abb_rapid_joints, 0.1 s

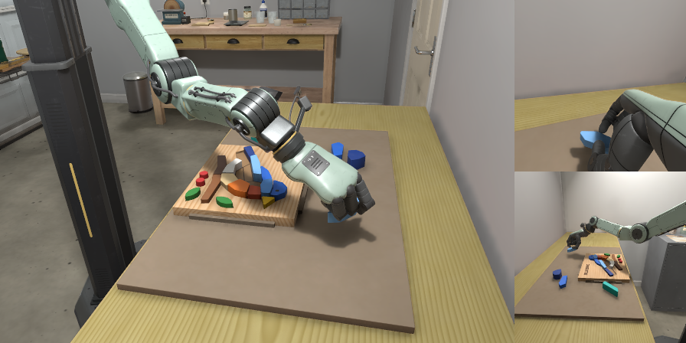R joints 59 50 49 27 -60 0, 601 -620 71, 39 23 -89, 56 -83 3, 7, tips 22 36 129, 24 72 131, 8 53 76, -13 51 68. Torso joints 632. Base. Camera 390 -1269 509, 5 88 -47, 100 -7 -4
MoveAbsJ [59.1,49.6,48.5,27.3,-60.0,-0.2], vmax, fine, tool0;
g_MoveTo 7.1;
Set_thumb [22.3,36.3,129.1];
Set_index [24.0,71.8,130.7];
Set_middle [8.2,53.2,76.2];
Set_ring [-13.4,50.7,68.4];
Set_torso [631.6];
Set_base [0.0,0.0,0.0];

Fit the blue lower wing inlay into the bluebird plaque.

MoveAbsJ [58.3,44.9,60.5,21.8,-64.2,9.0], vmax, fine, tool0;
g_MoveTo 0.0;
Set_thumb [23.1,41.6,126.5];
Set_index [25.0,65.9,127.8];
Set_middle [8.2,53.4,75.9];
Set_ring [-13.4,50.9,68.0];
Set_base [0.1,0.0,0.0];
